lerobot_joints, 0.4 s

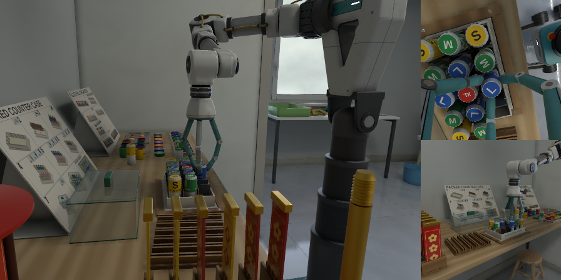R joints 89 38 -115 126 72 -69 -39, 431 -81 81, -1 2 -100, -66 75 2, 27, tips 0 -19 199, 18 10 199, -17 10 199. Torso joints 403. Base. Camera 619 742 349, -25 -95 -21, -97 25 2
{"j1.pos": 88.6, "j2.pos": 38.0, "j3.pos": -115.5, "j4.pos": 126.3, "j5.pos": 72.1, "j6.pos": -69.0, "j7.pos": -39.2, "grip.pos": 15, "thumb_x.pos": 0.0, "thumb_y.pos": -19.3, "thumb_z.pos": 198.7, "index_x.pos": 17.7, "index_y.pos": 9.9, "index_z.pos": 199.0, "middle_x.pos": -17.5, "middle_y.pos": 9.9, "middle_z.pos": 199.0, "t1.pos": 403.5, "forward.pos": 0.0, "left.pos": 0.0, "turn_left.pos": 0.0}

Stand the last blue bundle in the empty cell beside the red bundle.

{"j1.pos": 87.8, "j2.pos": 37.9, "j3.pos": -115.9, "j4.pos": 125.8, "j5.pos": 71.1, "j6.pos": -68.4, "j7.pos": -39.3, "grip.pos": 8, "thumb_x.pos": 0.0, "thumb_y.pos": -20.2, "thumb_z.pos": 198.7, "index_x.pos": 17.6, "index_y.pos": 10.0, "index_z.pos": 199.8, "middle_x.pos": -17.5, "middle_y.pos": 9.9, "middle_z.pos": 199.9, "t1.pos": 403.5, "forward.pos": 0.1, "left.pos": 0.0, "turn_left.pos": 0.0}
